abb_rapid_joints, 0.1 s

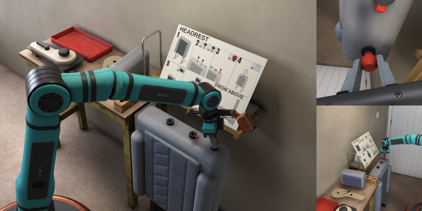R joints 12 10 102 -10 57 41, 756 -185 838, 16 -19 -97, 74 67 0, 29. Camera 27 -892 1864, 42 64 -65, 84 -54 1
MoveAbsJ [12.3,9.6,102.0,-10.3,56.9,40.5], vmax, fine, tool0;
g_MoveTo 28.8;

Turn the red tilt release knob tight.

MoveAbsJ [10.7,11.6,99.3,-14.8,63.8,71.7], vmax, fine, tool0;
g_MoveTo 22.8;
